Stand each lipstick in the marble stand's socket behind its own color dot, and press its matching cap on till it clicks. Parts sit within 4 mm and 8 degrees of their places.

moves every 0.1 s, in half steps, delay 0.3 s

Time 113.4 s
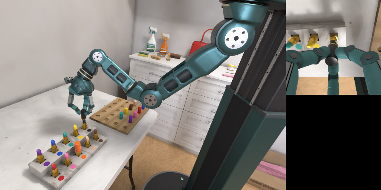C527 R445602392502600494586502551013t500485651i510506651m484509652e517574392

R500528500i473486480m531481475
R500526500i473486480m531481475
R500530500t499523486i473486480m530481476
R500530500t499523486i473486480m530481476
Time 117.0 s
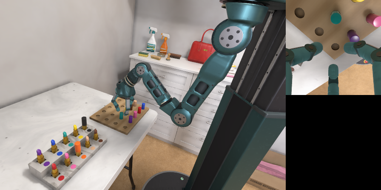C527 R488613418499600500599500485041t500471653i525514652m475515652e554591389

R510520508502506499500
R502512503
hold
hold
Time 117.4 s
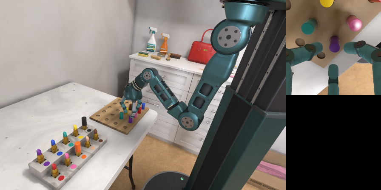C527 R497619424499600500596501471041t500471653i525514652m475515652e562593386

hold
R502516499t500506500i496498500m504498500
R502532499
R502536499t500506500i496498500m504498500
R500526500t500506500i496498500m504497500
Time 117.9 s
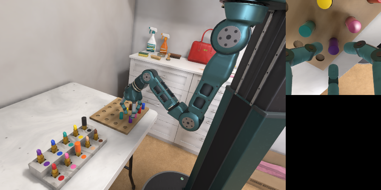C527 R497620424500600500595500470041t500471653i525514652m475515652e563593385

R500514500t500506500i496498500m504498500
Rt500506500i496498500m504497500
Rt500506500i496498500m504497500
R500500500t500506500i496498500m504497500
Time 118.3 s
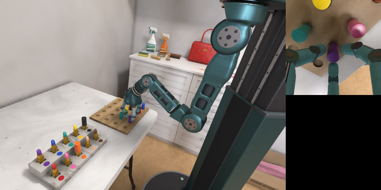C527 R498627424500600500595500470029t500479653i520512652m479512652e565593384

Rt500504500i496497500m505497500
Rt500506497i493496497m507496497
Rt500515491i481489488m518489488
R500498500t500524484i471483478m529483478
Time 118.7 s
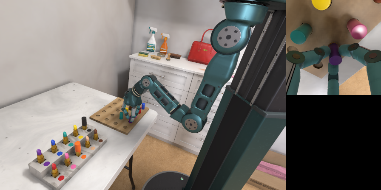C527 R498627424500600500595500470019t500485653i517510653m483510653e565593383

R499482498t500525484i468482475m531482476
R495464493500498500500m530483477
R477456474499492498500
R454456452499486498500t500522486
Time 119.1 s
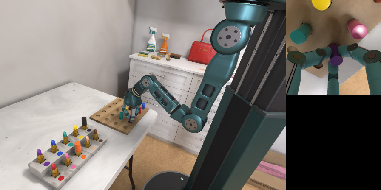C527 R498627424500600500595500470014t500488652i515509653m485508652e565593383

R437464434500480500500
R428472426498478501500
R425474421498478501500
R427474420500478500500
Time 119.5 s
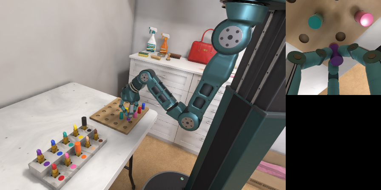C527 R493619419500600500597500475013t500489651i515509652m486508652e560593386

R426476422500476500500
R424476424498476501500
R426476422498476501500
R428476421498476501500
